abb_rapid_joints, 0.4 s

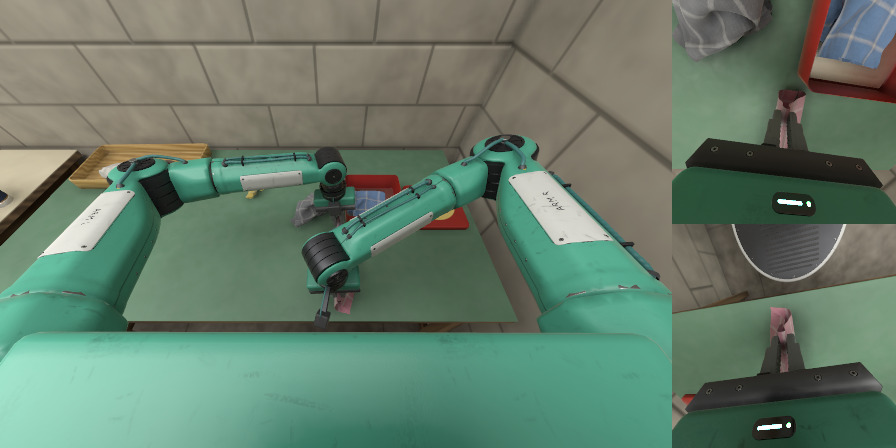R joints 82 11 -108 127 72 -87 118, 317 -6 97, 4 -11 -99, 0 99 -11, 10. L joints 75 20 -91 96 80 -80 -105, 539 -7 98, -6 -11 -99, -1 -99 11, 10. Torso joints 680. Base. Head 0 54. Camera 129 1 661, 58 0 -81, 0 -100 0
T_ROB_R: MoveAbsJ [81.7,11.5,-107.7,127.1,72.4,-86.7,118.2], vmax, fine, tool0;
T_ROB_R: g_MoveTo 10.4;
T_ROB_L: MoveAbsJ [75.1,20.2,-90.8,95.8,79.9,-80.1,-104.9], vmax, fine, tool0;
T_ROB_L: g_MoveTo 10.0;
Set_torso [679.9];
Set_base [0.0,0.0,0.0];
Set_head [0.1,54.3];

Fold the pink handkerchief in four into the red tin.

T_ROB_R: MoveAbsJ [79.7,3.2,-109.1,118.4,75.2,-90.3,118.1], vmax, fine, tool0;
T_ROB_R: g_MoveTo 5.7;
T_ROB_L: MoveAbsJ [71.2,27.0,-89.5,98.5,79.2,-73.8,-109.7], vmax, fine, tool0;
T_ROB_L: g_MoveTo 5.5;
Set_base [0.0,0.1,0.0];
